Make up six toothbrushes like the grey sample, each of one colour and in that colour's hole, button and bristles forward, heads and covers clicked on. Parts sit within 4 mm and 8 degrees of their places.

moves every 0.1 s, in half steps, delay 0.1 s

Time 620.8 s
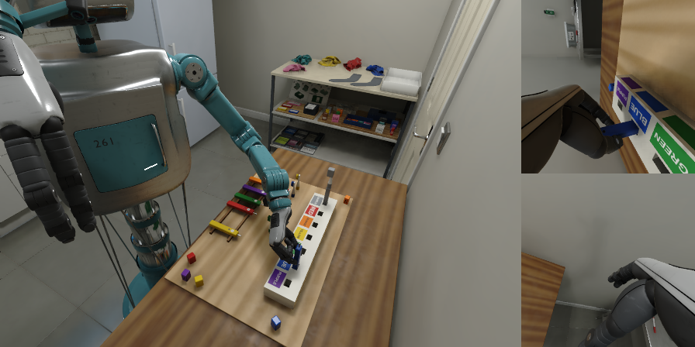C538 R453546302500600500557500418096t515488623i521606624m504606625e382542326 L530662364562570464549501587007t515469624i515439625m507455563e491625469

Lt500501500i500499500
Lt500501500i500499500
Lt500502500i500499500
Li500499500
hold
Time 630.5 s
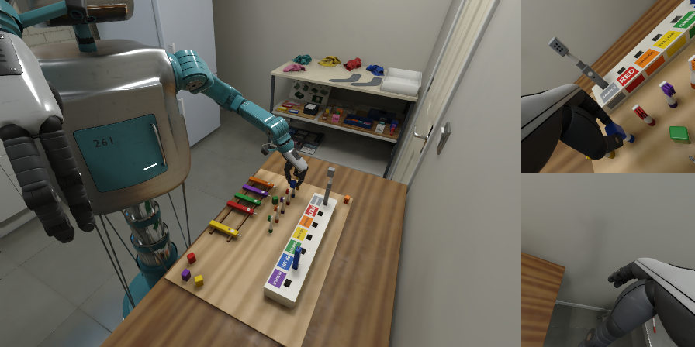C538 R453546302500600500557500418096t515488623i521606624m504606625e382542326 L538665451496600501412497547007t515469624i516440625m507455563e471607517

hold
L497514502t505459479i509539476
hold
L497512502
L500496503t505461481i508538478
L502478499e513484507
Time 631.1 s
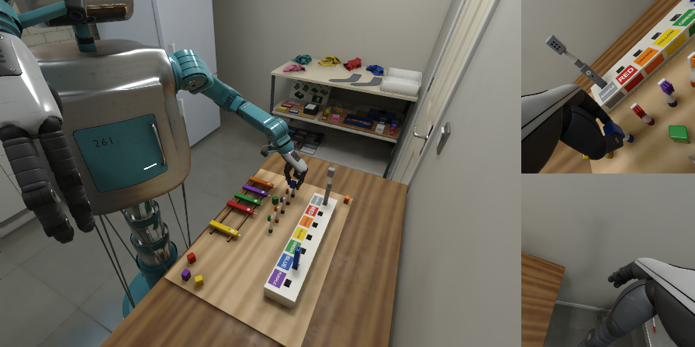C538 R453546302500600500557500418096t515488623i521606624m504606625e382542326 L538666451497600500412497547007t515470624i516440625m507455563e471608517

L506462475t505462482i508537479e527488499
L506454449
L509456424
L511458407
L509458399t505463482i508536479
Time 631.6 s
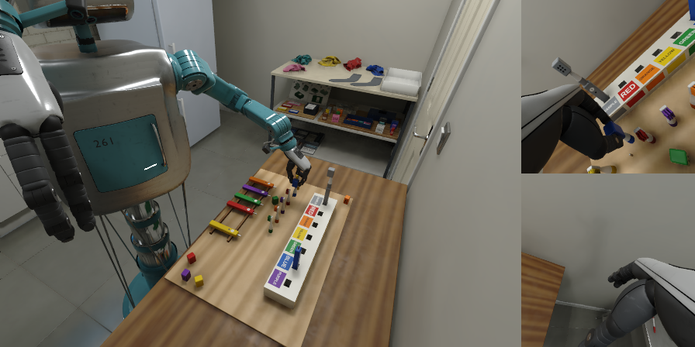C538 R453546302500600500557500418096t515488623i521606624m504606625e382542326 L539656439496600501412496547007t515470624i516440625m507455563e483607511

L505458397
L500460398
L498460397
L495460397
L492460397
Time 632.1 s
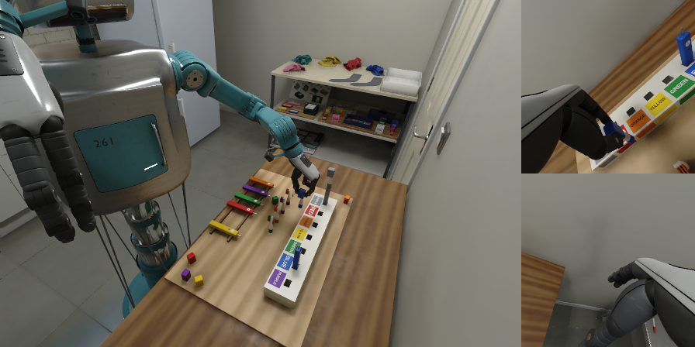C538 R453546302500600500557500418096t515488623i521606624m504606625e382542326 L540646415496600501412496546007t515470624i516440625m507455563e498609495

L489462396i508536480
L486462396
L483460396
L480460398
L476464399
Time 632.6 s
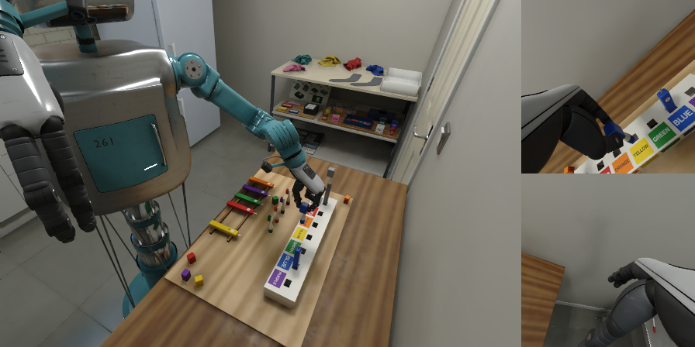C538 R453546302500600500557500418096t515488623i521606624m504606625e382542326 L536636388496600501412496546007t515470624i516440625m507455563e505613466

L473468404
L476478422
L484490444
L492498471
hold
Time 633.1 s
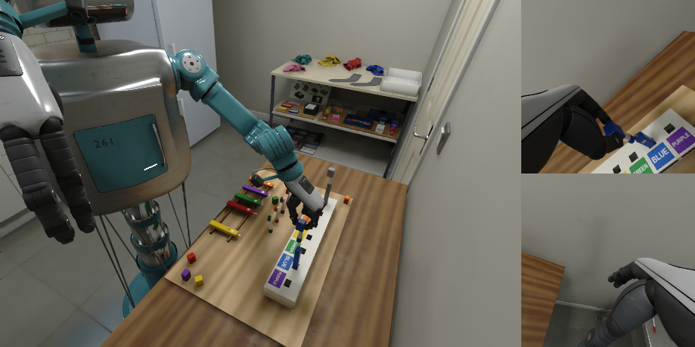C538 R453546302500600500557500418096t515488623i521606624m504606625e382542326 L530630366496600501412496547007t515470624i516440625m507455563e504611443

hold
hold
hold
L501502502496500498500
L500504503493498495500
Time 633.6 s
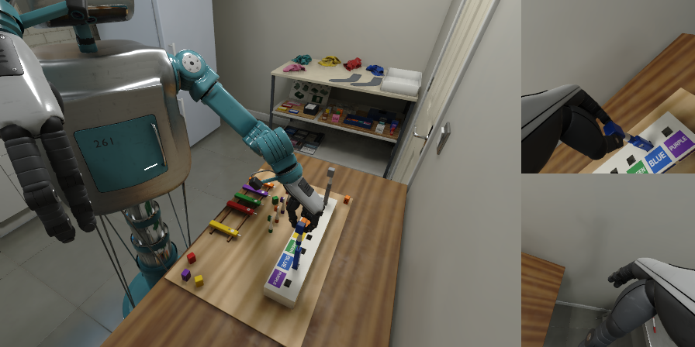C538 R453546302500600500557500418096t515488623i521606624m504606625e382542326 L530630364496600501412496547007t515470624i516440625m507455563e504612442

L500506503493498495500
L500510500498500497500
L500512500
L500510500
hold
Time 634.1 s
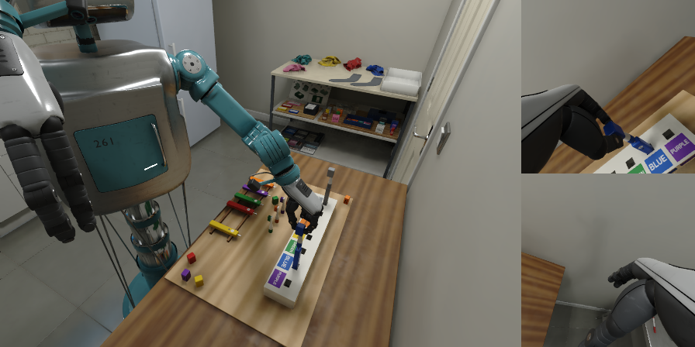C538 R453546302500600500557500418096t515488623i521606624m504606625e382542326 L530632365499600497411500546007t515470624i516440625m507455563e503613444

hold
L500516500t505461481i508537478
L500528500t505460479i508539476
L498538501t505459479
L497540502i508539476
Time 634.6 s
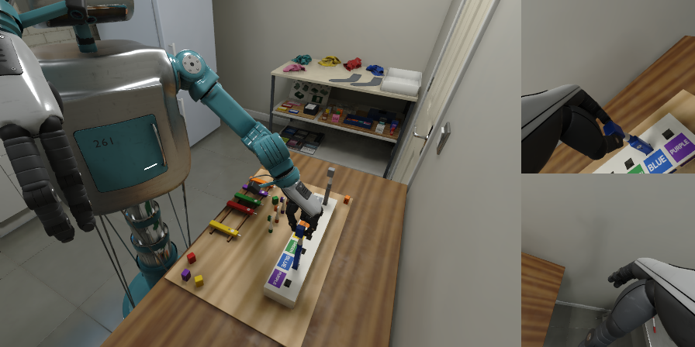C538 R453546302500600500557500418096t515488623i521606624m504606625e382542326 L530634365499600497411501546007t515470624i516440625m507455563e503614445

L498540504
hold
L500530503
hold
L500528503
L501514502
